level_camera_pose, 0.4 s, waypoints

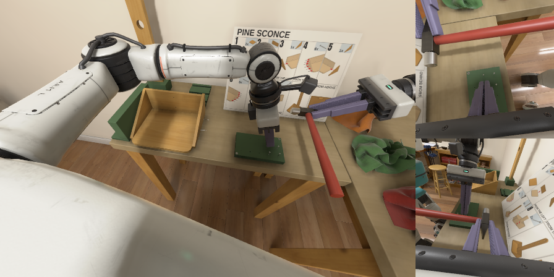R 335 293 336, -85 50 15, 17 0 98, 20. L 204 368 273, 37 93 -7, -19 0 -98, 2. Base. Head 20 52. Camera 415, 0 79 62, 100 0 0
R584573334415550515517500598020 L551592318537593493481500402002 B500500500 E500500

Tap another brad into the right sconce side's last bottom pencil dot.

R584573334415550515517501598000 L513587325502600500482501402000 E499500
